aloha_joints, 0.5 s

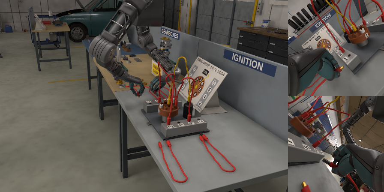R joints -9 18 -123 70 -97 -89 105, -69 18 892, 62 29 -73, 47 60 64, 10, tips 15 35 124, 21 60 126, 4 60 125, -13 56 122. L joints 41 33 -115 106 -95 63 74, 41 100 904, -22 -6 -97, 97 4 -22, 10, tips 15 -36 124, 21 -61 126, 4 -61 125, -13 -56 122. Torso joints 603. Base. Camera 101 1534 1500, -6 -92 -39, -100 6 2
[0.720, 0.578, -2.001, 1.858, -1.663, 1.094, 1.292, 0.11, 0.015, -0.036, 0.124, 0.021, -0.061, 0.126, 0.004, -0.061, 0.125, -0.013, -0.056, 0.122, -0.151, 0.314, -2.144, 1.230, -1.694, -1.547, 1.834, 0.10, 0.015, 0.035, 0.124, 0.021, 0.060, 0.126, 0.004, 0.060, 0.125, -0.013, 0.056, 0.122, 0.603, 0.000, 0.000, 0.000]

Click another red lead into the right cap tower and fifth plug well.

[0.717, 0.728, -1.990, 1.898, -1.539, 1.100, 0.988, 0.00, 0.017, -0.057, 0.116, 0.020, -0.046, 0.121, 0.004, -0.055, 0.122, -0.012, -0.055, 0.121, -0.184, 0.269, -2.150, 1.068, -1.959, -1.617, 1.655, 0.00, 0.016, 0.052, 0.118, 0.020, 0.048, 0.122, 0.004, 0.056, 0.123, -0.012, 0.054, 0.121, 0.603, 0.000, 0.000, 0.000]
